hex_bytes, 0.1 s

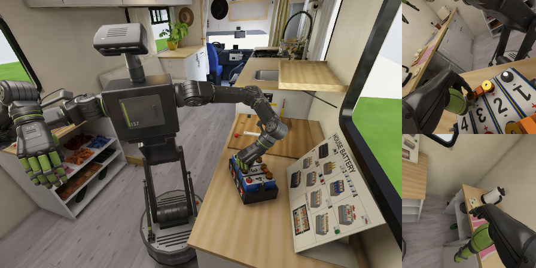R -423 344 377, -1 100 0, 55 0 -83, 96, tips 15 -12 123, 21 106 124, 4 106 125, -13 107 122, -28 104 102. L 159 593 587, 0 100 -1, 99 1 16, 9, tips 16 -31 124, 16 -65 125, 7 -45 68, -10 -41 61, -22 -40 55. Base. Camera 726, -4 56 83, 100 7 0

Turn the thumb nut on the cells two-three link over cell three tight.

800800800800800800000800800800800800800800800800800800800800800800800800800800800800FFF7E87FE7FF80080080080080080080180080D800800800800800800
